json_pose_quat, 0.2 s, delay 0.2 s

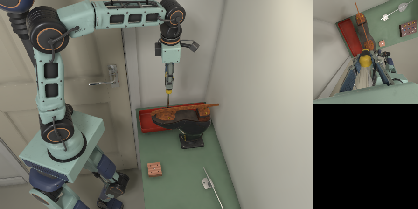R 341 300 1200, 1 0 -100, 40 -92 0, 32. Base. Camera 542 -382 1891, -22 61 -76, 94 34 0
{"arm": {"position": [0.341, 0.300, 1.200], "rotation": [0.001, 0.979, 0.206, 0.004], "gripper": 0.032}, "base": [0.000, 0.000, 0.000]}

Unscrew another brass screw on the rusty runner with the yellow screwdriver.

{"arm": {"position": [0.340, 0.300, 1.195], "rotation": [0.003, 0.969, 0.248, 0.002], "gripper": 0.000}}
